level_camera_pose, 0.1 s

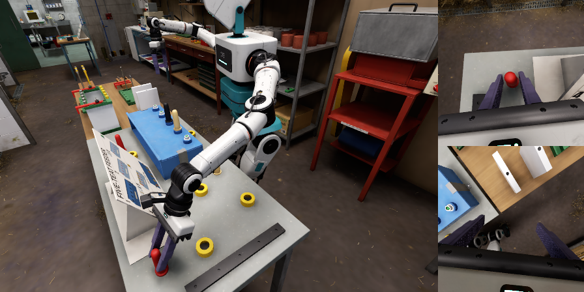R -381 367 1410, 0 100 0, 17 0 99, 128. L -196 587 307, -39 87 -31, -63 0 78, 39. Base. Camera 643, -3 57 82, 100 4 0
R405592602500600500517500599128 L451647327461587469437500578039 B500500500

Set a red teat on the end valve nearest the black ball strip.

L451647327461587469437500578036
